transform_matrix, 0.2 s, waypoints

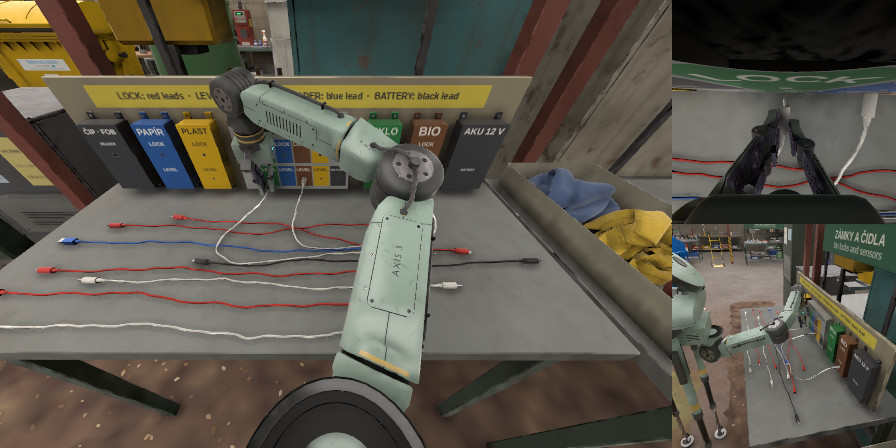R 781 195 67, 21 1 -98, 1 -100 -1, 12. Base. Head 0 42. Camera 240 0 406, 74 0 -67, 0 -100 0
matrix: 0.977 0.014 0.211 0.781 0.012 -1.000 0.010 0.195 0.211 -0.007 -0.978 0.067; gripper: 0.012
base: 0.000 0.000 0.000
head: 0.001 0.732

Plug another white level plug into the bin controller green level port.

matrix: 0.977 0.014 0.211 0.789 0.012 -1.000 0.010 0.195 0.211 -0.007 -0.978 0.073; gripper: 0.000
